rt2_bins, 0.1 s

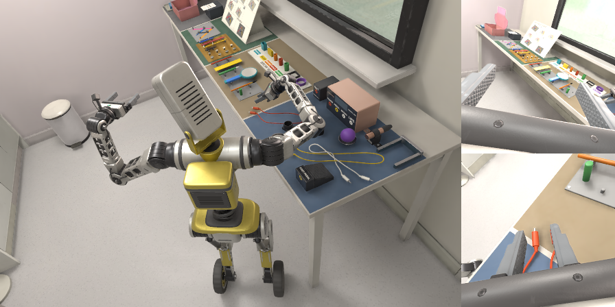R 587 -125 97, 21 77 -61, 96 -28 -3, 34. L 301 412 388, 97 -23 -7, -23 -97 2, 110. Base. Camera -752 -317 1153, 66 21 -73, 11 -98 -18

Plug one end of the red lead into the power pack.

0 131 130 120 125 127 127 177 128 128 128 128 128 128 0 128 128 128
